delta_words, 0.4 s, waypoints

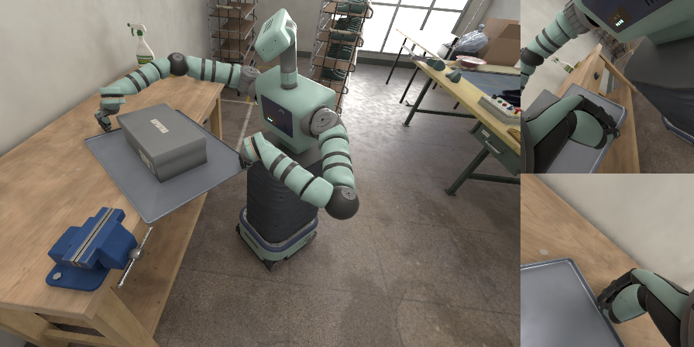R -610 587 882, -3 100 2, -87 -4 49, 0, tips 12 37 102, 19 47 106, 3 50 105. L -18 595 691, -3 100 6, 44 7 -90, 0, tips 16 -34 103, 19 -45 105, 4 -41 104. Camera 1490, 4 67 74, 100 -7 0

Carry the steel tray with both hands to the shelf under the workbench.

R right 1 up 29 away 2 tipnear 2 cw 2 tipright 1 open 36t500479501i500517500m500513501 L down 1 tipaway 0t497477488i497515493m500505497
